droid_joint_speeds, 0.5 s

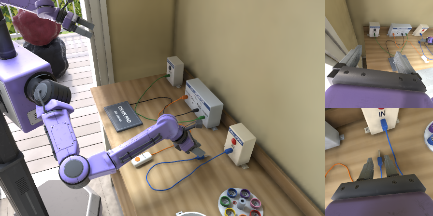R joints 135 127 54 108 32 72 2, 405 -670 57, 56 -36 -75, -54 -84 0, 34. L joints 154 51 59 133 78 40 43, 447 30 341, 64 -58 -50, -67 -74 0, 94. Torso joints 723. Camera -265 -1040 852, 60 51 -62, 66 -75 2

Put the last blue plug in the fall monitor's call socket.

[0.05, 0.02, -0.16, -0.08, -0.03, -0.15, 0.07, 0.64, 0.00, 0.00, 0.00, 0.00, 0.00, 0.00, 0.00, 0.00, 0.000]
